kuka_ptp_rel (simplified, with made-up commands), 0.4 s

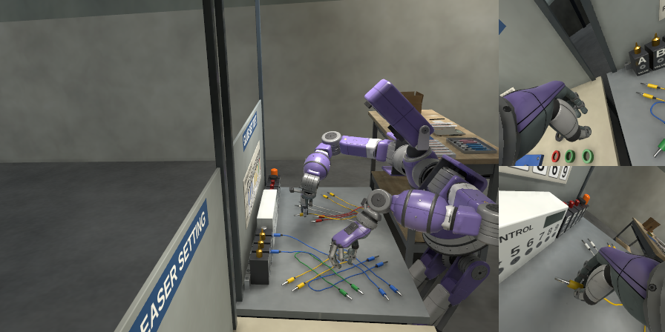R joints 120 45 -114 107 74 -103 161, 458 -278 91, 2 1 -100, -14 -99 -1, 9, tips 15 33 124, 24 57 125, 6 57 125, -10 42 56. L joints 149 86 -119 124 66 -69 53, 461 352 224, 1 0 -100, -98 -17 -1, 26, tips 15 -26 124, 23 -67 126, 6 -67 125, -10 -41 66. Torso joints 441. Base. Camera 782 1365 899, -4 -95 -32, -100 6 -5

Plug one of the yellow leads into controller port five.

R: PTP_REL {A1 -4.40, A2 -9.84, A3 1.32, A4 -22.44, A5 3.87, A6 1.71, A7 -0.14}
R: GRIP(0.0)
L: PTP_REL {A1 -0.03, A2 0.03, A3 -0.03, A4 0.16, A5 -0.10, A6 -0.05, A7 0.13}
L: GRIP(25.8)
